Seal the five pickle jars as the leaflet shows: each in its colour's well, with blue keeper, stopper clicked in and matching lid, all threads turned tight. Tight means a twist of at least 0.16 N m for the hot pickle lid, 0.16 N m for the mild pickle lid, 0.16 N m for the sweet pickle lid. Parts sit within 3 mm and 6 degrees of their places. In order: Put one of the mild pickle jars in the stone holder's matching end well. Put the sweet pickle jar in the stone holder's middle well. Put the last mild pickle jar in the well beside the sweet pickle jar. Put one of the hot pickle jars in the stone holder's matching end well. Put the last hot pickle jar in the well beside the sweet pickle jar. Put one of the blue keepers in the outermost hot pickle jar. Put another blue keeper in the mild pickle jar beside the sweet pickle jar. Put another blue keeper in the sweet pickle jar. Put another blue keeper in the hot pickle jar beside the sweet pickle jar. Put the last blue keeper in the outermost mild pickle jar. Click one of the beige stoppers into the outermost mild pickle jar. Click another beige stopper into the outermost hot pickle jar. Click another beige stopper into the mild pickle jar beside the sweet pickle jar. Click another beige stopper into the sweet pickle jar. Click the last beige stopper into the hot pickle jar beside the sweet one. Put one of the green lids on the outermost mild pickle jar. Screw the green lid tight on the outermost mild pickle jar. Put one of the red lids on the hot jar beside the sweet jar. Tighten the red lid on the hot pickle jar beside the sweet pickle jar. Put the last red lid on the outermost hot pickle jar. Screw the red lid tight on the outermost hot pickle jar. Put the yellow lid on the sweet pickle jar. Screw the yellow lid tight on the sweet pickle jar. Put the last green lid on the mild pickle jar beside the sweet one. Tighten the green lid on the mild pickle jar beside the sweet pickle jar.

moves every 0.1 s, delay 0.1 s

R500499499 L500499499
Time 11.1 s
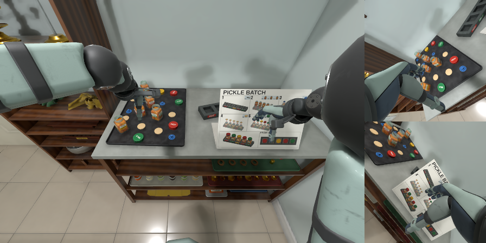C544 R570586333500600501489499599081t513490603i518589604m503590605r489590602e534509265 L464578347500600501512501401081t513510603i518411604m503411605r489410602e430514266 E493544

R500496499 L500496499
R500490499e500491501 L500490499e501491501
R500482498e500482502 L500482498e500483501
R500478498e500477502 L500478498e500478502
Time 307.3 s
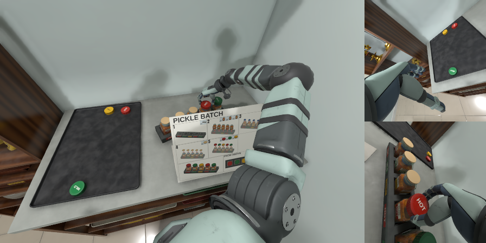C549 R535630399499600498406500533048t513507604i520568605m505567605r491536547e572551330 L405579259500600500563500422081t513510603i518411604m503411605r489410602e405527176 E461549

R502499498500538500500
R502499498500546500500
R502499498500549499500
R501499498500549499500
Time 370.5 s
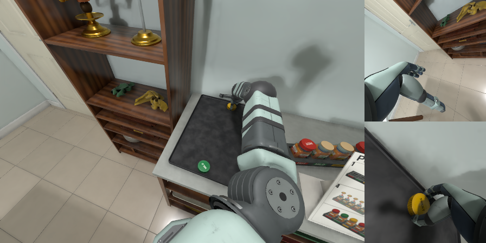C549 R583654421500600500547500588050t513509604i520572605m505571605r492534554e561569338 L405579259500600500563500422081t513510603i518411604m503411605r489410602e405527176 E461549

R492487498500490500500t501517498i499489499m500489498
R488482497500485500500r500500498
R486479496500482500500r500500498
R485477496500481500500t501518498i499491500r500500498
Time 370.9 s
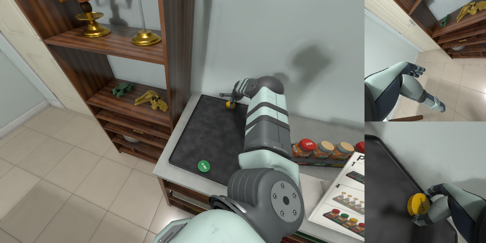C549 R579649420500600500533500594049t513509604i520570605m505570605r492534552e564564337 L405579259500600500563500422081t513510603i518411604m503411605r489410602e405527176 E461549

R485477497501480501500
R485478497501480501500r500500498
R485478497500480500500
R485477496500480500500
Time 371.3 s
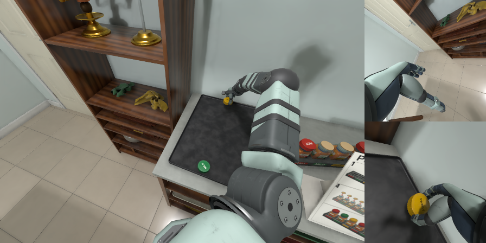C549 R573640420500600500505500600049t513509605i520570606m505569605r492534549e568556334 L405579259500600500563500422081t513510603i518411604m503411605r489410602e405527176 E461549

R485477497500480500500i499491499r500501498
R485478496500481500500
R485477497500481500500
R485477497500481500500
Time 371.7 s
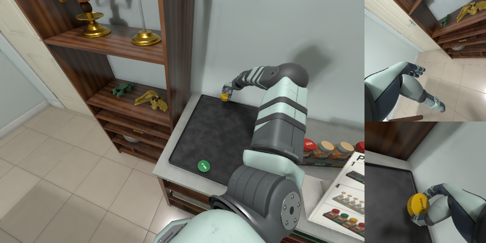C549 R567632419500600500477500597049t513508605i520570605m505569605r492535547e569551332 L405579259500600500563500422081t513510603i518411604m503411605r489410602e405527176 E461549

R485477497500480500500r500501500
R486478496500480501500
R486478496500481501500
R485478497500481500500
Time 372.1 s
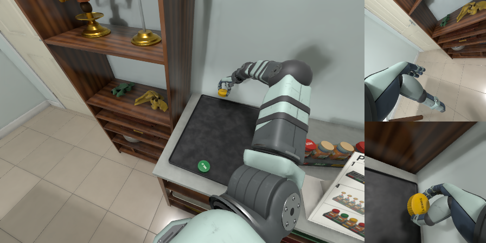C549 R561623418500600500451500587049t513508605i520570605m505569605r492536547e570549331 L405579259500600500563500422081t513510603i518411604m503411605r489410602e405527176 E461549

R484477497500480500500
R485478496500480500500
R485479496500481501500
R483481496500481501500
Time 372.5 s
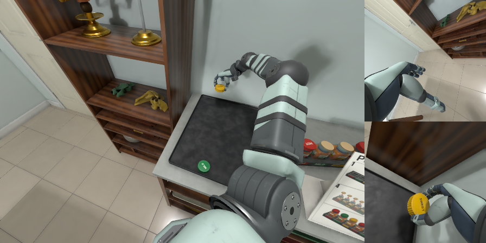C549 R555614417500600500428501570049t513508605i520570605m505569605r492536547e568550331 L405579259500600500563500422081t513510603i518411604m503411605r489410602e405527176 E461549

R483484496500481500500
R486495496501483500500
R491505497501486500500
R496507497500492501500
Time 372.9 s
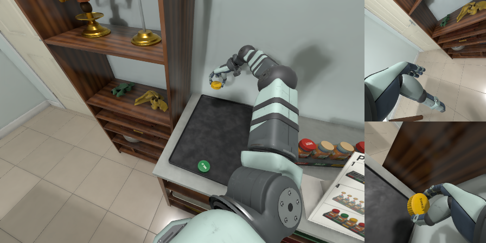C549 R549610416500600500413500549049t513508605i520570605m505569605r492536547e566555334 L405579259500600500563500422081t513510603i518411604m503411605r489410602e405527176 E461549

R499502498
Rt500518497m500491498
hold
hold
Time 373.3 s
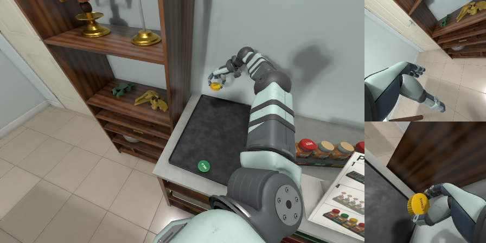C549 R548612416499600500411500545049t512508604i520570605m505569605r492536547e565559335 L405579259500600500563500422081t513510603i518411604m503411605r489410602e405527176 E461549

hold
B497499498
B490496491
B479491482
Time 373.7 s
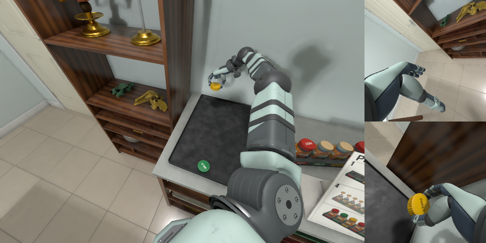C549 R548612416500600500411500545049t512508604i520570605m505569605r492536547e565559335 L405579259500600500563500422081t513510603i518411604m503411605r489410602e405527175 E461549

B467486472
B457482463
B449480455
B442477450
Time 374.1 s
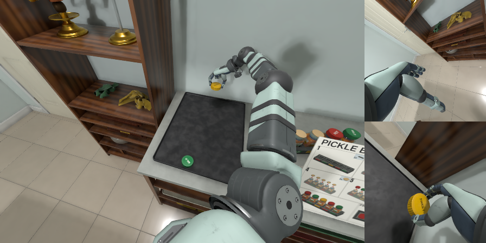C549 R549611416499600500411500545049t512508604i520570605m505569605r492536547e562558337 L406579258500600501563500422081t513510603i518411604m503411605r489410602e404528174 E461549

B438476447
B437476445
B436476444
B439476447
